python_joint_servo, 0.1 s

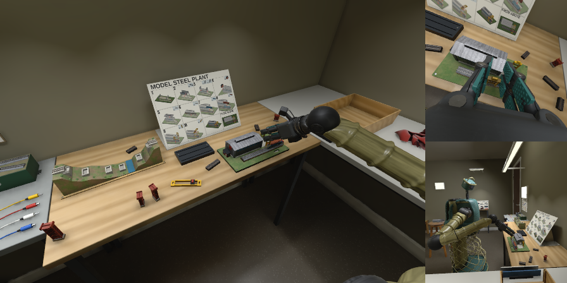R joints 155 105 36 129 69 59 21, 635 -485 123, 74 17 -65, 22 -98 0, 25. Torso joints 532. Base. Head -22 38. Camera 130 -33 574, 73 -30 -61, -38 -93 0
arm.servo_j([2.703, 1.834, 0.623, 2.256, 1.211, 1.026, 0.358])
arm.gripper.move(0.025)
torso.move(0.532)
base.move(0.000, 0.000, 0.000)
head.move(-0.385, 0.657)

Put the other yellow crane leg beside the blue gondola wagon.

arm.servo_j([2.640, 1.864, 0.676, 2.212, 1.177, 1.016, 0.351])
arm.gripper.move(0.015)
